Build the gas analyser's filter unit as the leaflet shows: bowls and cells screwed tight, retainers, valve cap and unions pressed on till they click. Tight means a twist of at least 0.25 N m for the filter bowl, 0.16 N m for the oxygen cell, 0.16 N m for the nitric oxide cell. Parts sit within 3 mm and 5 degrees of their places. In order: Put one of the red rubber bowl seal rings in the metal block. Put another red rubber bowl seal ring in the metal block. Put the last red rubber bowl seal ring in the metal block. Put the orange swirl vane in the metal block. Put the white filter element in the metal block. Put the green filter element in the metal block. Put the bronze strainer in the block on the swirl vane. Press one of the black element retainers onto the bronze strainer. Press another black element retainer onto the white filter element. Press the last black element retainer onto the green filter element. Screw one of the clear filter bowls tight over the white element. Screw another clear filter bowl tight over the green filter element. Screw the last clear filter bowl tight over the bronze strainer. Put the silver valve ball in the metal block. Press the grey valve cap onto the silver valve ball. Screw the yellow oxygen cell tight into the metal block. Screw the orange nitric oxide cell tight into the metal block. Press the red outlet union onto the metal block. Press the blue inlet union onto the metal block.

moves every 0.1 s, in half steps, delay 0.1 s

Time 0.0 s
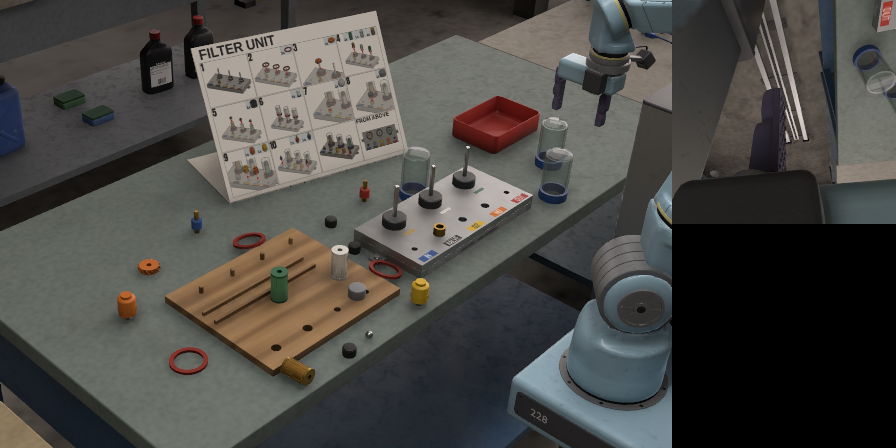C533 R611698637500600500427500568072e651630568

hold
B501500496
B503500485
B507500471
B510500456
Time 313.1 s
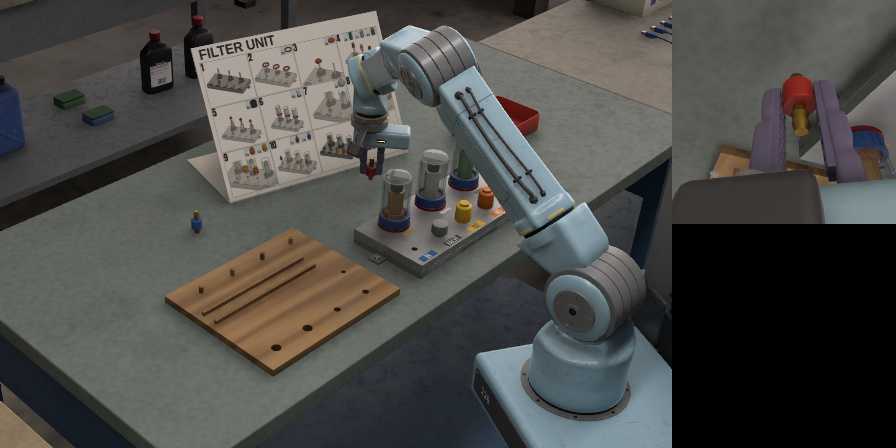C533 R520750682500600500600500495018e541664613

R611406497500460500500
R619414495499454498500
R621442495499452498500
R621470495499454498500
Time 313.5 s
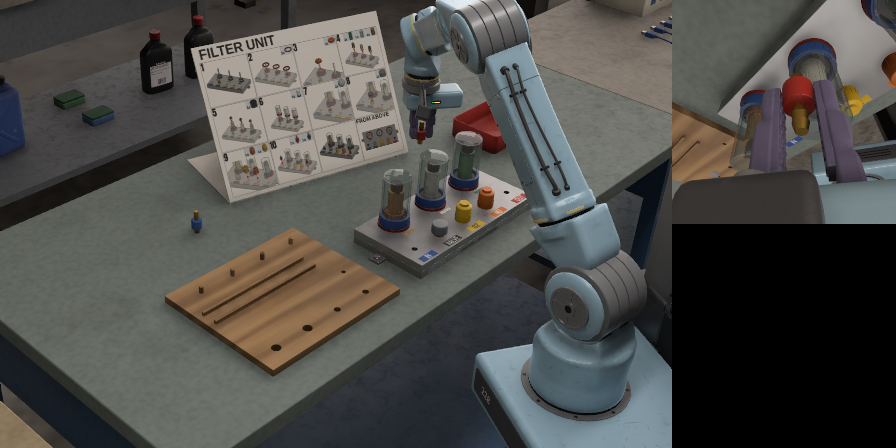C533 R544731682500600500596500526018e558649609

R621490495499454498500
R621500497500452500500
R615518497500456500500
R609536497500458500500
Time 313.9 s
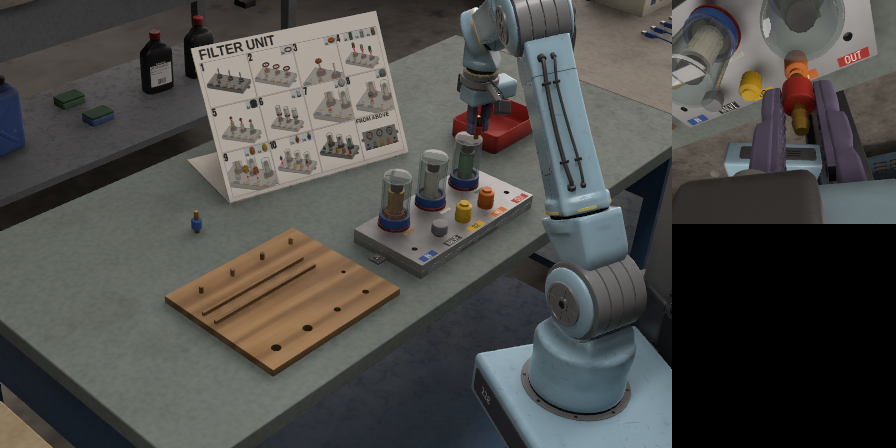C533 R571729682500600500582501558018e574642608

R579562498500468500500
R549584500502482499500
R522592500501492497500
R506584500
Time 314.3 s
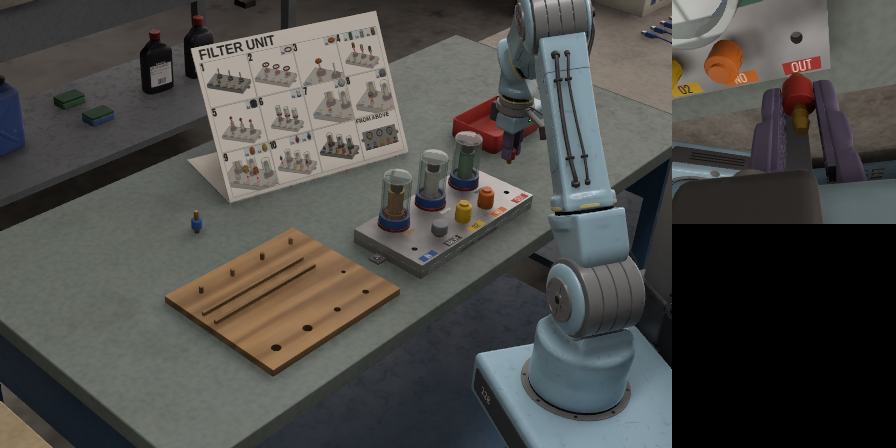C533 R586744682500600500569500573018e582644614

R500562500
R497538499
R500514500
hold
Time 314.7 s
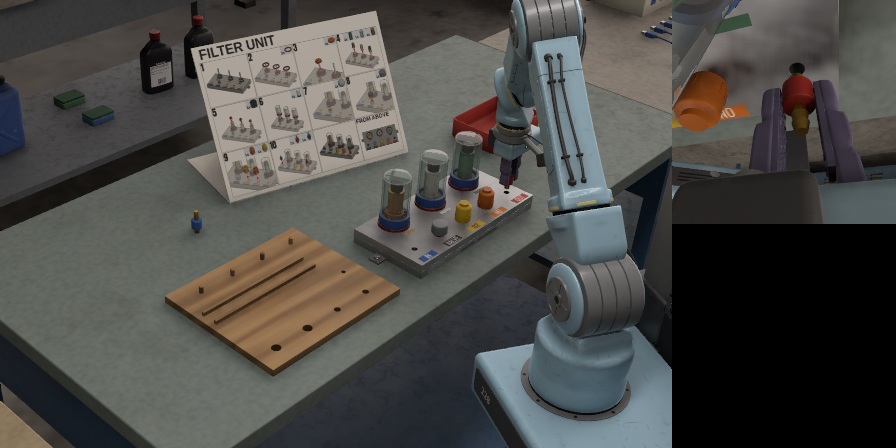C533 R586756682500600500568500573018e581649621

R500500500
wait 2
R500504500
R501510502503500501500
R501512502
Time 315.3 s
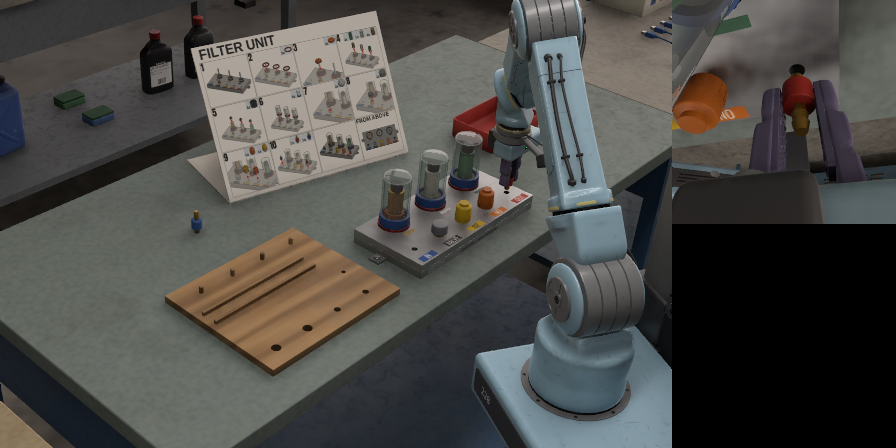C533 R586756682500600500568500573018e581649621

R500512500
R500514500
R500518500
R500520500
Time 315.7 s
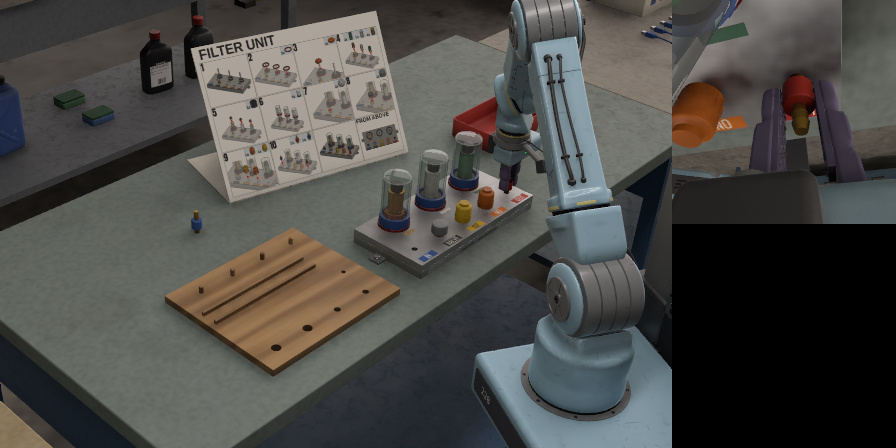C533 R586759682500600501568499573018e581651622

R500516500
R498514501
R498512501
R498508501
R498504501
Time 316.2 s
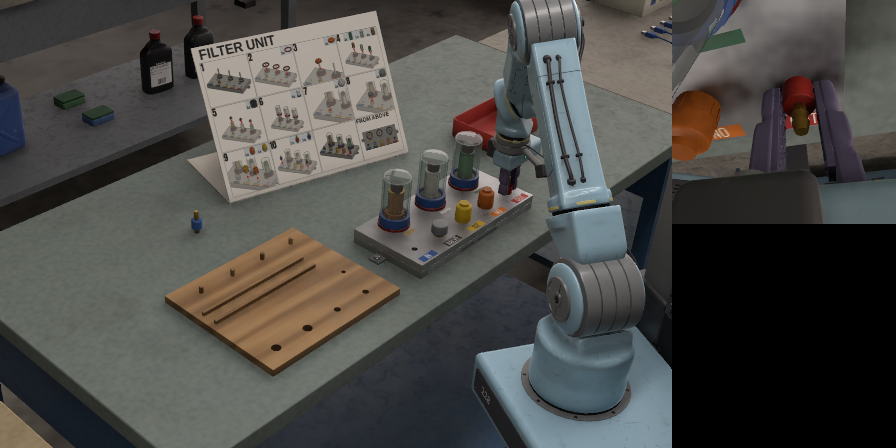C533 R586761682500600501568499573018e581651624

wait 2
R497502499500500500514
R497502499500500500509
R497500499
hold
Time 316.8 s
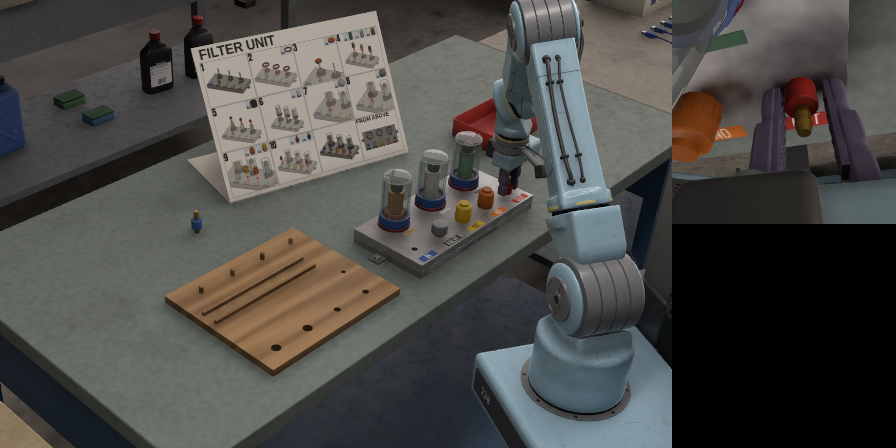C533 R586761682500600501568499573029e581651623

hold
hold
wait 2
R500484500
R500464500500500500504
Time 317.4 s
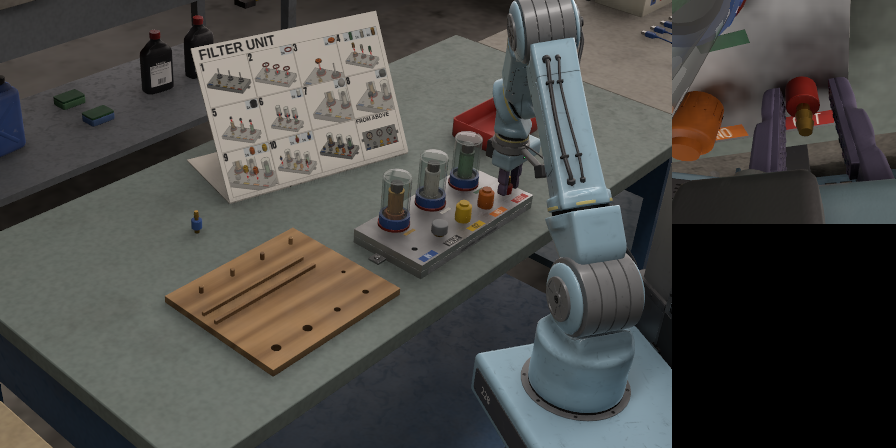C533 R586761681500600501568499573028e581651623

R495434498
R485412495
R455400490500504500500
R422406484501506502500
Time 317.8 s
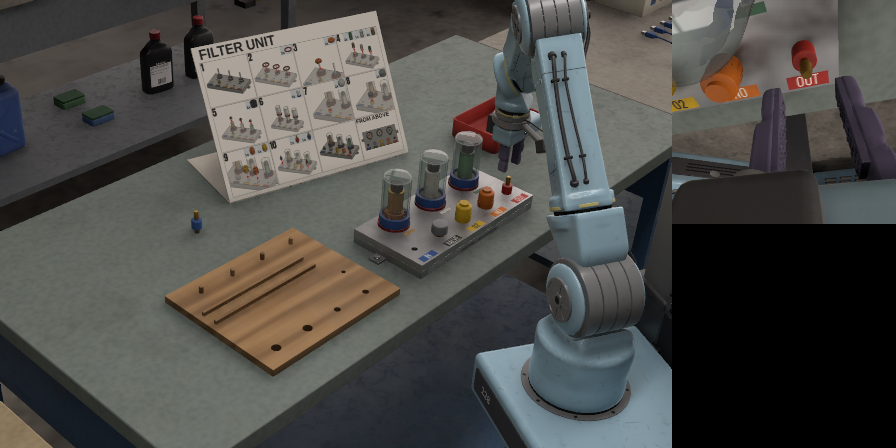C533 R583745681500600501569499573032e581645616

R396436477501508504500
R383466476503510503500
R376486474503510503500
R375496473501510504500
